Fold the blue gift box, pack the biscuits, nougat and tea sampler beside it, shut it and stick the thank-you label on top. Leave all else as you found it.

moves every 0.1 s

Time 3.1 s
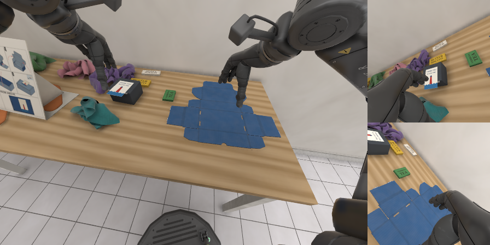C550 R537554329500600500480500598096t515488623i521606624m504606625r487607622l472604602e613537290 L446548336500600500520500402096t515512623i521394624m504394625r487393622l472396602e391531270 E488539

R500499499 L500499499
E510503
E535510
E563517
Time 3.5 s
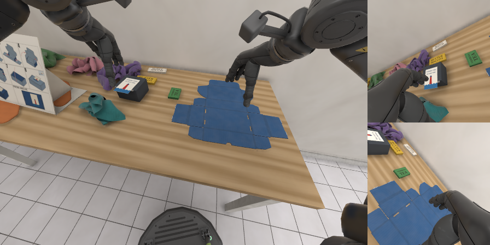C552 R544553326500600500488500599096t515488623i521606624m504606625r487607622l472604602e617537282 L454548340500600500513500401096t515512623i521394624m504394625r487393622l472396602e395531279 E492540

E580522
E574520
E549514
hold
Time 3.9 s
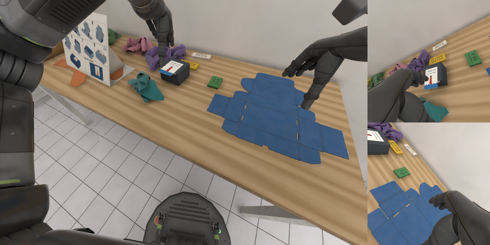C556 R569552311500600500515501599096t515488623i521606624m504606625r487607622l472604602e627535248 L487546349500600500485500401096t515512623i521394624m504394625r487393622l472396602e412530307 E509544

hold
hold
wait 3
R499498499 L499498499
R499492498e498499503 L499492498e503502501
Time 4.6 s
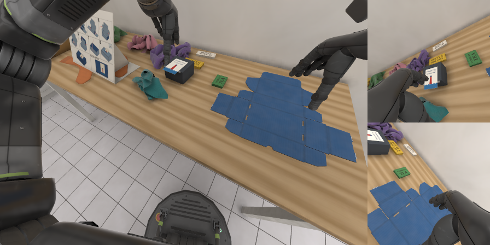C556 R570552310500600500517501599096t515488623i521606624m504606625r487607622l472604602e627535246 L489546350500600500483500401096t515512623i521394624m504394625r487393622l472396602e414529308 E510545

R498484497501500500500e497495503 L499483497501500500500e506501501
R498476497e496488502 L499475497e508496499
R499471497e495483501 L499472497e510490498
R500469498e494481501 L499470498e510487497
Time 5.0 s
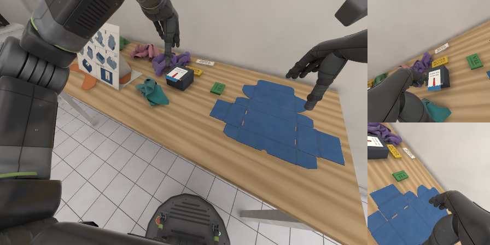C554 R571552314500600500517500599096t515488623i521606624m504606625r487607622l472604602e627539252 L490546354500600501483501401096t515512623i521394624m504394625r487393622l472396602e418536313 E510545

R499473500e495480500 L499473499e509486496
R499476501e496480498 L499476500e507486496
R499479500e497481498 L500480500e506487496
R499481500e497484498 L500482500e505488496
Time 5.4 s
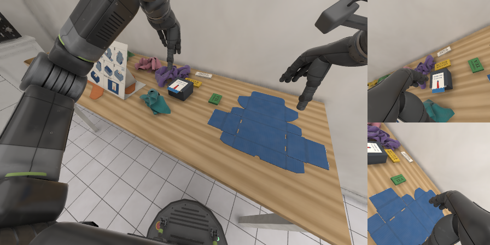C551 R572553320499600500517500598096t515488623i521606624m504606625r487607622l472604602e626542257 L491547360500600500483500402096t515512623i521394624m504394625r487393622l472396602e422541317 E510545

R500480500e497482498 L499480500e506488496
R500479500e497482498 L499480500e507489497
R499482500e497485499 L500484500e509493498
R499491500e498490499 L499492501e508499498
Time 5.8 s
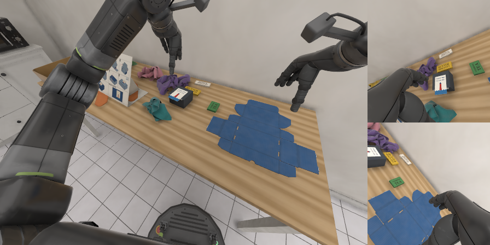C549 R573555325500600500517500598096t515488623i521606624m504606625r487607622l472604602e626545261 L492549365500600500483500402096t515512623i521394624m504394625r487393622l472396602e426546321 E510545

L499498501499500500500e505504499
hold
R499500499499500500500
hold
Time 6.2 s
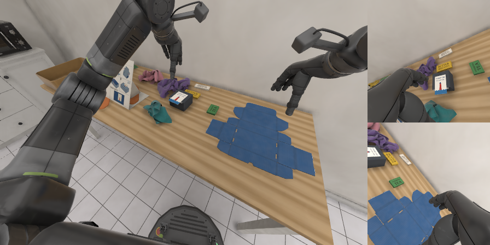C549 R573558326500600500517500598096t515488623i521606624m504606625r487607622l472604602e626547262 L492552367500600499483499402096t515512623i521394624m504394625r487393622l472396602e428550322 E510545

R499497499
B499500499
B493497491
B480492477
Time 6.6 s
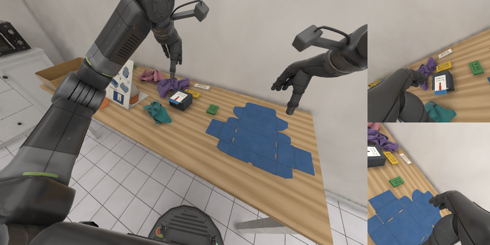C549 R573558326500600499517501598096t515488623i521606624m504606625r487607622l472604602e626547261 L492552366500600499483499402096t515512623i521394624m504394625r487393622l472396602e428550321 E510545

R500498496501500500500 B466486462
B455482449
B448480441
B445479438
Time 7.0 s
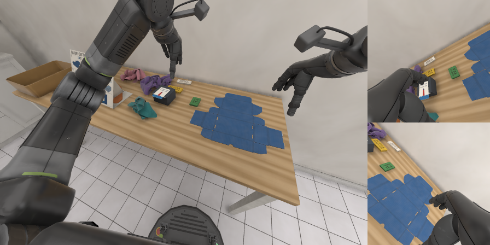C549 R573557325500600500517500598096t515488623i521606624m504606625r487607622l472604602e625547261 L492551365500600500483500402096t515512623i521394624m504394625r487393622l472396602e427550321 E510545

B445480439
B451482444
B461485455
B474490469
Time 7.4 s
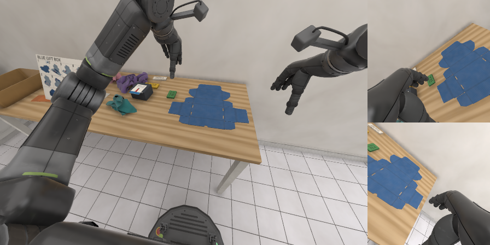C548 R573557327499600500517500598096t515488623i521606624m504606625r487607622l472604602e625547264 L491552367500600500483500402096t515512623i521394624m504394625r487393622l472396602e427550323 E510545

B487495485
hold
hold
hold
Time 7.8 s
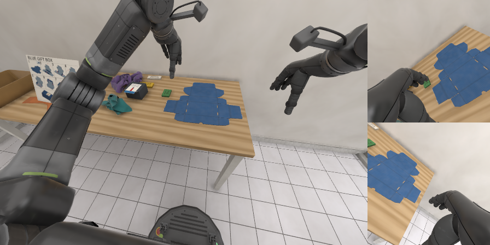C549 R573558327500600500517501598096t515488623i521606624m504606625r487607622l472604602e625547262 L491552367500600499483499401096t515512623i521394624m504394625r487393622l472396602e427550322 E510545

hold
hold
L500497496
hold
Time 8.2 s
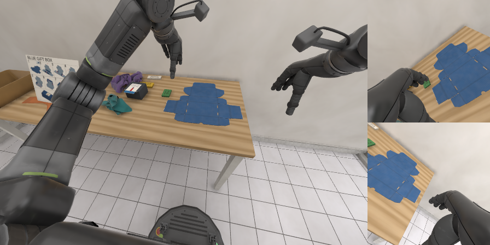C548 R573558326500600500517500598096t515488623i521606624m504606625r487607622l472604602e625547262 L492552366500600500483500402096t515512623i521394624m504394625r487393622l472396602e427550322 E510545

hold
hold
hold
Lt502499500i500499499
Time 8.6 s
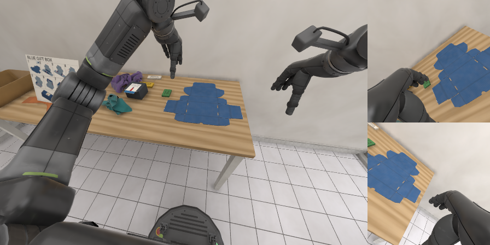C549 R573558326500600500517501598096t515488623i521606624m504606625r487607622l472604602e626547262 L492552366500600499483499402096t515512623i521394624m504394625r487393622l472396602e428550321 E510545

Lt527482502i501494497m500494499r500498500
Lt554452492i503477488m500480496r499489496l498497498
Lt555425473i504470481m500467488r497476488l495493495
Lt522414456i504475480m500468484r496474484l491486489
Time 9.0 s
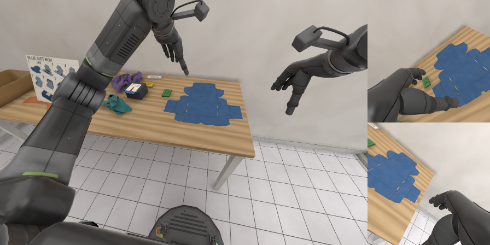C549 R573558326500600500517500598096t515488623i521606624m504606625r487607622l472604602e626547262 L492552366500600500483499401079t571466615i524373613m504372621r486380617l470394601e428550322 E510545

Lt487431460m500480486r496476481l491485486
Lt477461477m500490491
Lt488487492i501495495m501493493r499492493
Lt492496499m501494495l498497496
